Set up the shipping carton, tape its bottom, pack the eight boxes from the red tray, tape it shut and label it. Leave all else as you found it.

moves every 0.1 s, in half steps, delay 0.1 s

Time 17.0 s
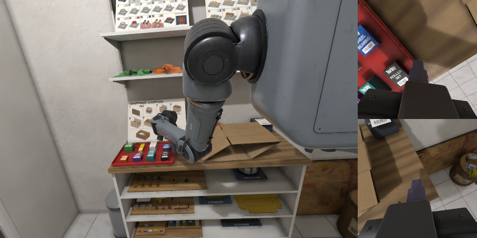C520 R647606446528565571595492470000e680571339 L484624461503599511561507421000e508571381

R493504474512510505508 L443494471516544549500
R487506479514508509500 L447492473518542547500e353482391
R483504483515506511509 L453490474520542545500e345452391
R481506485517506511500 L467492478522540541500e348422411
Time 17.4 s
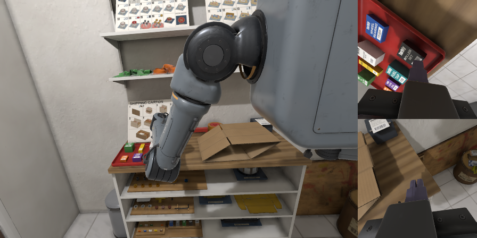C520 R645607441529559575593501464002e679572336 L472622455472592528525535410000e482573359

R477508489519506513500 L475492481524536535500e359400439
R474510491521504517503 L483490483525532529500e379388472
R470512495523504519500 L495490484527530525500e402388501
R466516498525504521503 L507494486527526517510
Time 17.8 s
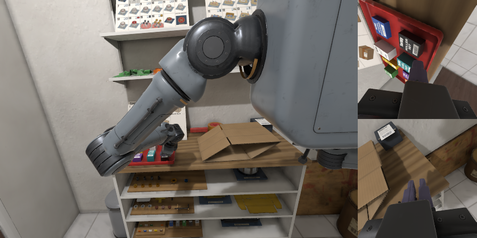C520 R640608438526550582591517462011e677572331 L468621451461576552489552415000e452553346

R460516500527504523500 L515494487528522509506
R460516504529502525503 L529496489528518499509
R462516504529502525500 L544500490528514491500
R462516504527502523503 L566500495529512481503
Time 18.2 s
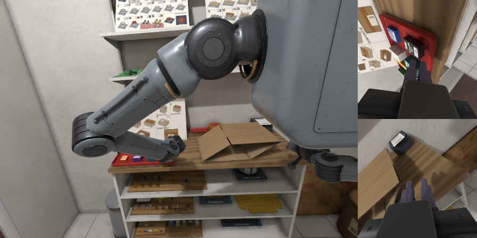C520 R631612439520536591585540465017e673574328 L474620447469563572475567430010e443541348

R462514506525500521500 L588502496533510468500
R462514506525500521503 L606504497538510458515
R464514506527502523500 L618504496540510454500
R464514504527502523503 L620504494540510452505
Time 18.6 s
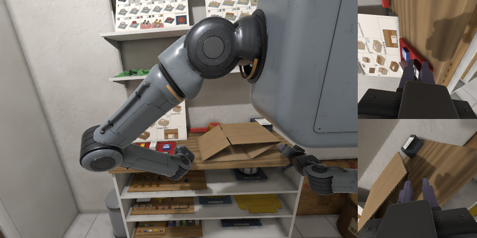C520 R623615440517520597576560474023e665577327 L494621446490547588491587452017e448549344

R464514504525502523500 L620502494540510450500
R464514504525502523503 L622500492542510450505e576568488
R464514504525502521500 L620500490542510450500e588568494
R464514504525502521503 L620498490542512452505
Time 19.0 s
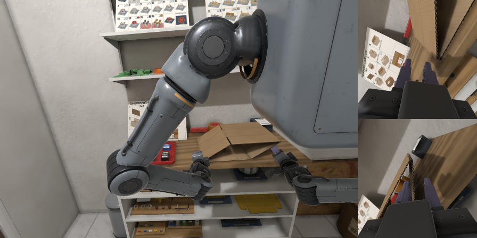C520 R615618441516503599564576487029e653581329 L521621444509519598524595480027e463564340

R466514504525502523500 L618498488540512452500
R474512503519500517500 L592498490530508463500
R486504501510500508500 L544498496515504481500
hold
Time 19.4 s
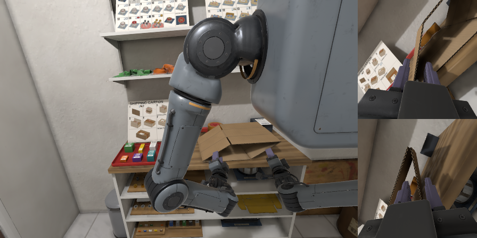C520 R608621442517489598553585500032e638582332 L543621441517490598552585500032e486577339

L496500500
hold
hold
hold
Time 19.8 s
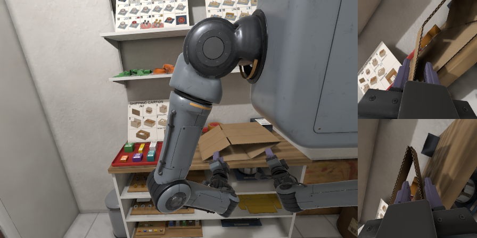C520 R608621442518488598552585500032e636582333 L543621442517489598553585500032e487577339

R500500500
R502502500
hold
hold
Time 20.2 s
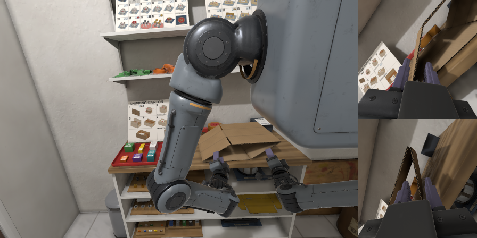C520 R608621442518489598553585500032e636582333 L542621442517489598553585500032e487577339

hold
R499498528e499500526 L499500528
R501498556500500498500e492498546 L499500556500500498500
R501494572500500498500 L499496572
R499496564 L499498564
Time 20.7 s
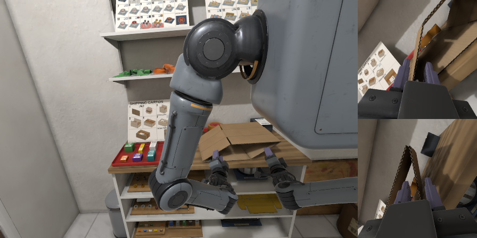C520 R608621447518488598553585500032e636582338 L542621447517489598553585500032e489578342

R498500534 L500500534
hold
hold
R500502498500500498468 L500502496500500500468
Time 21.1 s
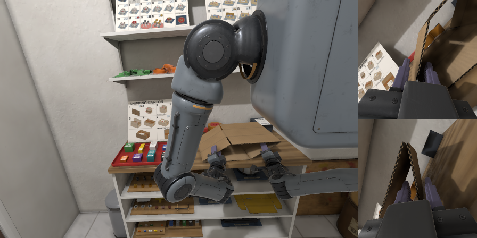C520 R608620456518488598553585500032e633581344 L543620456517489598553585500032e491578348

R500500500 L500500500
R500498500500500500500
hold
hold
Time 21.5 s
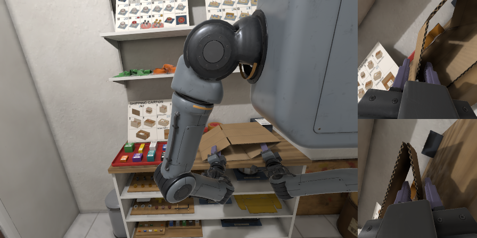C520 R608621456517488598554584500026e633581344 L543620456517489598553585500027e491578347

hold
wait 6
R498500502
hold
hold
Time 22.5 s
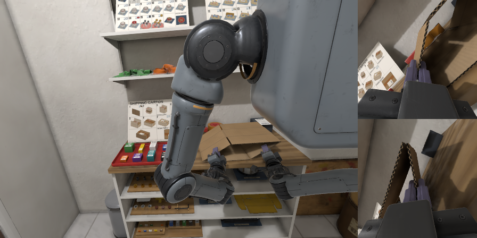C520 R608621456517489598554584500007e633581344 L542620456517489598553585500007e491578347

hold
R500498500 L500498500
R500490500e498488502 L500490500e496486504
R500478500e496474502 L500476500e498474504
R500464502e496462502 L500464502e500464502
R500454502e502460500 L500456500e498458500
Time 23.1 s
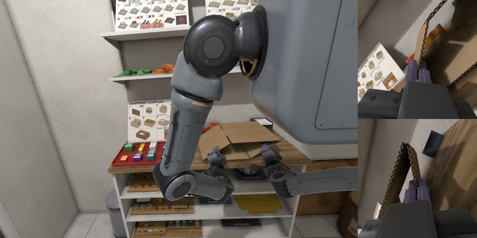C520 R608618456517489598554584500007e633579344 L542618456517489598554584500007e491575348

R500446500e508460498 L502448500e492456498
R500452500e504460498 L502454500e494458498
R500458500e498460500 L500460500e498460500
R500460500e498460500 L500460500e498460500
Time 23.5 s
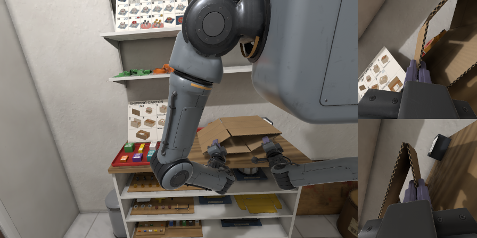C520 R608608456517489598554584500007e635570343 L543607456517489598554584500007e490566348

R500458500e500460500 L500458500e496460500
R500462500e498460502 L500462500e500460500
R500460500e498460502 L500462500e500460500
R500458500e498460500 L500460500e498460500
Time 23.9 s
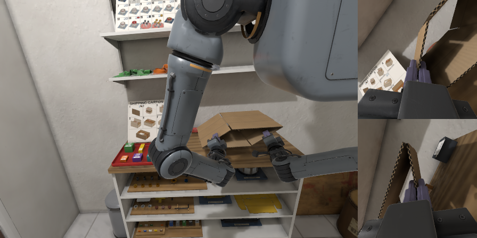C520 R608599456517489598554584500007e635561343 L542598456517489598554584500007e490557348

R500462502e496460500 L500462500e500460500
R500464500e496460502 L500462500e500460500
R500460500e498460502 L500460500e498460500
R500458500e500460500 L500460500e498460500
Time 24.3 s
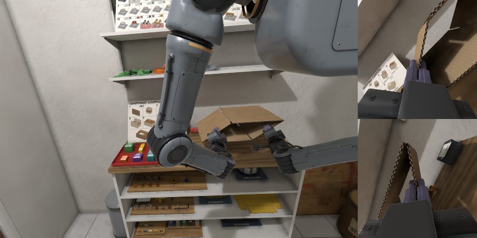C520 R608589456517489598554584500007e634550343 L542589456517489598554584500007e490546348

R500460502e498460500 L500462500e500460500
R500462500e496460500 L500462500e500460500
R500464500e496460502 L502462500e502460500
R500470500e490460504 L502470500e506462502
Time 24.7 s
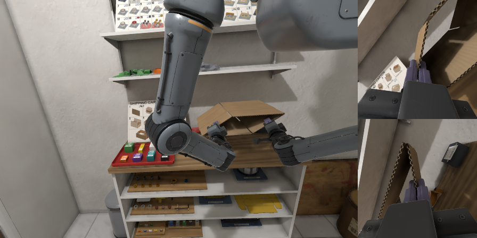C520 R608581456517489598554584500007e634543343 L542581456517489598554584500007e490540348

R500480502e490470504 L500482500e508472502
hold
hold
hold
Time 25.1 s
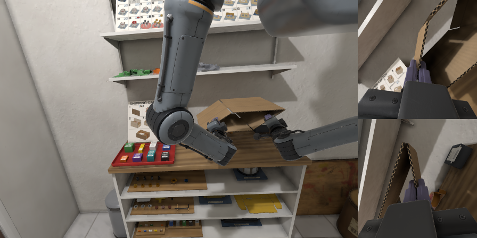C520 R608577456517489598554584500007e633537344 L542577456517489598554584500007e491534348

hold
hold
R500496500501502478500 L500498500501502478500
R498496500502502456500 L498498502502504456500
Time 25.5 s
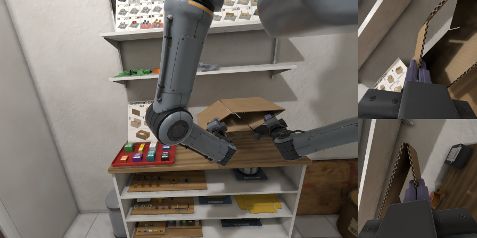C520 R608577456517488598556583500007e633537344 L542577456517489598556583500007e491535348

R498496502502502450500 L498498502502504450500
R498496502500502450500 L496496504502502450500
R498496502500502448500 L496496504500502448500
R498496500500502448500 L496498504500502448500
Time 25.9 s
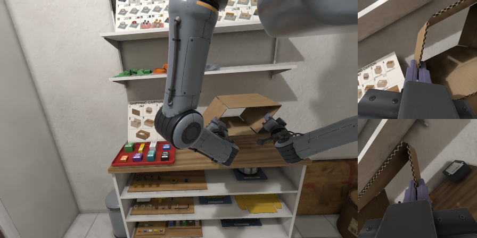C520 R608576456513483598583556499007e633537347 L542576457513483598583556499007e497536346

R496496502500502450500 L496498504502502450500
R496498502500502448500 L496498504502500450500
R494498502500502448500e517496519 L494498504500500448500
R496498500500502448500 L496500504500502448500
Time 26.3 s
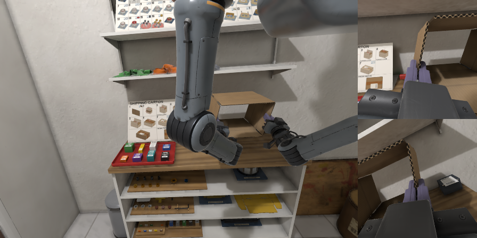C520 R607576457507480598598519497007e636537350 L541576458506479598598519498007e505538343

R496498502500500450500 L496500504500502450500
R494498502500500450500 L496500504500502450500
R494500500500502448500 L496500506500500448500
R494500500500502448500 L494500504500500448500e524500495
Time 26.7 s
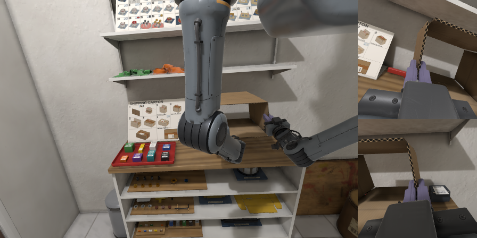C520 R605576457499480598597475496007e642536353 L540577459499480598597475496007e513538340

R496500502500502448500 L496500504500502448500
R496500502500502448500 L496500504500502448500
R496500502500500448500 L496502504498500448500
R496506502498500450500 L496506506498500450500
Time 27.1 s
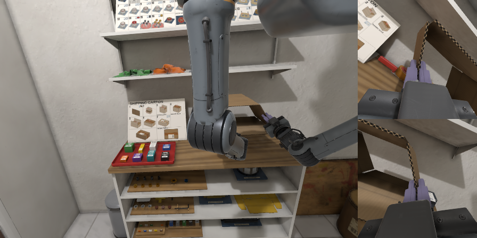C520 R604576457493483598583444496007e647535355 L539577460493483598582444496007e516538339

R496524502494502460500 L496524510492502462500
R492546504489504473500 L495546512487504475500
R492572506483504487500 L491568518483504487500
R496590508478506493500 L489580525480506493500
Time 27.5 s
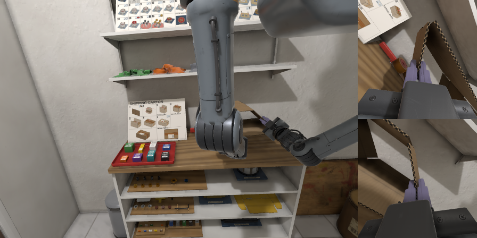C520 R603582458491491599567426499007e648534356 L539585462491492599567426500007e520538339

R496578508476506495500 L489568527476506497500
R496552506474506497500 L489542527476506497500
R498512506474506497500 L491502526476506497500
R498476508476506499500 L491466526478506499500
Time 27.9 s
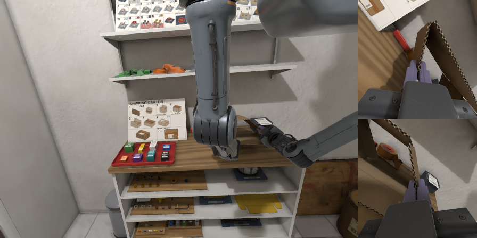C520 R601595460496509599568427509007e639535357 L537598467496510599567427510008e519538345

R498462506476506499500 L491450526478506499500e445498485
R498460506476504499500 L491448526478504499500e452496492
R498462506476504501500 L493450526478504501500
R498464504476504501500 L493452526478504501500
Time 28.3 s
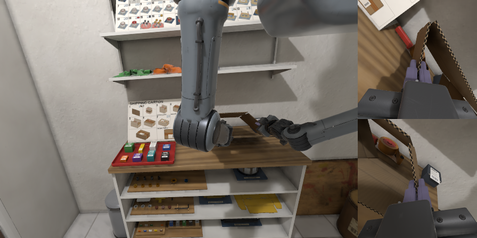C520 R600587462501527596570431519007e652534357 L536589471501528596570431520008e508538342

R496464504476504501500 L491454526478504501500
R496466504476504501500 L493454526478504501500
R498468504476504501500 L495458524478504501500
R498472500476504503500 L495460522478504501500
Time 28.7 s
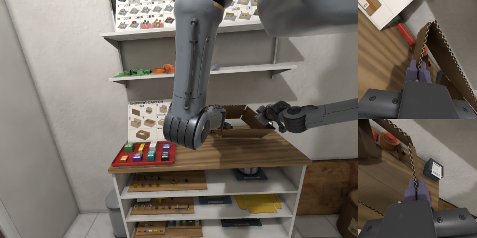C520 R599578464504544590574438527007e657532358 L536581476504545589574438528008e502537344

R498472500476504503500 L493462522478504503500
R498472500476506505500 L493460524478504505500
R500468500475516513500 L497458524477514513500
R500464498475526521500e477500513 L499456524477526523500
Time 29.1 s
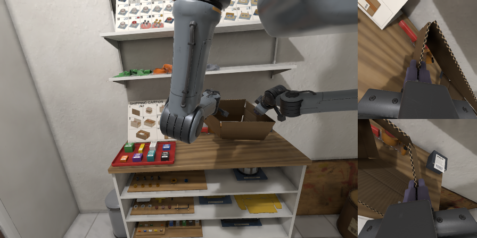C520 R598572464506560580579448533007e656532360 L536573480507560579579448533007e499536351

R500464498475532527500e469500520 L501460522477532527500
R502466498475536527500e469496528 L503464518477536529500
R502474496475538527500e469492531 L505470514477536529500
R502480494477538525500 L507476514477538527500
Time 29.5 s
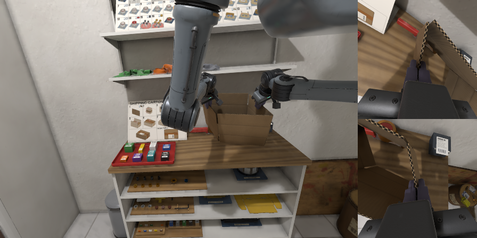C520 R598564463510575565594471519007e650532364 L536565484511575565594470518007e499534363

R504488492475540523500 L509486514477540525500
R504494492475540523500 L510494510477540523500
R503500488475540521500 L510498510475540523500
R505504486475540519500 L512502507475540521500
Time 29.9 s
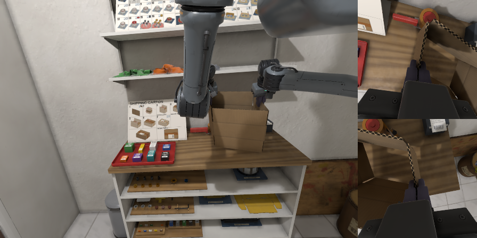C520 R599562461512588547599490493007e644529371 L538563486512588546599490493007e508530376

R507510488475540519500 L514508505475540519500
R505518486475540517500 L514516501475540517500
R505526486479534513500 L514524501479534513500
R504530490484524509500 L510530502484526509500
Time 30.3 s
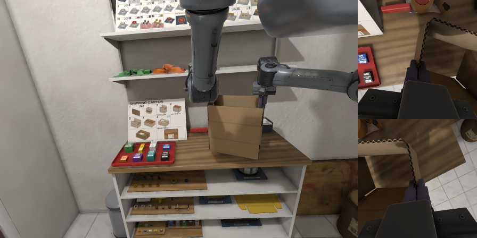C520 R600565458511596525593499464007e640526377 L541566487510596525593500464007e517523390

R502534494490514506500 L504532500492514504500
R500530498 L500528500498504502500
R500516498 L500516500
hold
